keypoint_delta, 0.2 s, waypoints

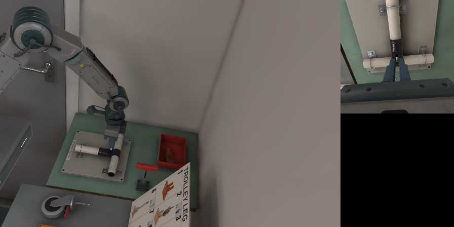R -45 957 892, 0 100 0, 6 0 100, 8. Base. Camera 1041, 12 65 75, 98 -19 0

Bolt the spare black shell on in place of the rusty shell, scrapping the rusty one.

R500508499501500508500500492 B500500500
